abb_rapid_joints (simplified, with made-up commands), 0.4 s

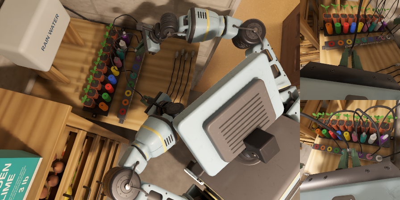R joints 139 24 -101 67 -66 53 -11, 710 -74 187, 42 51 -75, 77 -64 0, 12. L joints 152 21 -111 122 -120 83 111, 535 72 151, 78 9 -62, 11 -99 -1, 12. Torso joints 353. Base. Camera 320 202 1030, 22 -16 -96, -73 -68 -5
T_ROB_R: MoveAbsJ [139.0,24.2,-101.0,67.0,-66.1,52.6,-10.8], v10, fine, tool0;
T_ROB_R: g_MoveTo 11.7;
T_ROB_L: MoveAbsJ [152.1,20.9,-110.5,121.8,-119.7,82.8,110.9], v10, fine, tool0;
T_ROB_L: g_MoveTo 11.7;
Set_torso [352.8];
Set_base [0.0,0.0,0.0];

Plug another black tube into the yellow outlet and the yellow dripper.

T_ROB_R: MoveAbsJ [134.7,11.7,-108.2,59.4,-76.7,31.0,7.9], v300, fine, tool0;
T_ROB_R: g_MoveTo 0.3;
T_ROB_L: MoveAbsJ [144.8,12.9,-119.6,108.4,-134.4,86.4,119.9], v300, fine, tool0;
T_ROB_L: g_MoveTo 0.4;
